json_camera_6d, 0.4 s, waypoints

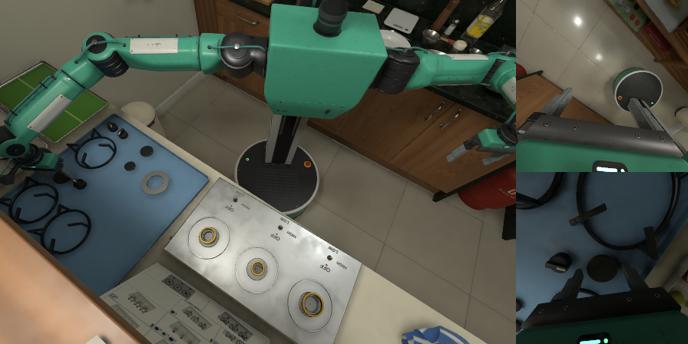R -722 10 846, -7 46 89, -100 -6 -5, 74. L 669 -41 736, -7 46 89, -100 -8 -3, 110. Base. Camera 833, 7 -46 -89
{"right": {"position": [-0.722, 0.010, 0.846], "rotation": [-0.028, 0.889, -0.458, -0.997, -0.056, -0.048], "gripper": 0.074}, "left": {"position": [0.669, -0.041, 0.736], "rotation": [-0.055, 0.886, -0.461, -0.996, -0.080, -0.034], "gripper": 0.110}, "base": [0.000, 0.000, 0.000]}

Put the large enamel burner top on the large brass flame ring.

{"right": {"position": [-0.723, 0.012, 0.852], "rotation": [-0.028, 0.888, -0.459, -0.997, -0.057, -0.050], "gripper": 0.074}, "left": {"position": [0.669, -0.041, 0.737], "rotation": [-0.055, 0.886, -0.461, -0.996, -0.081, -0.036], "gripper": 0.110}, "base": [0.000, 0.000, 0.000]}
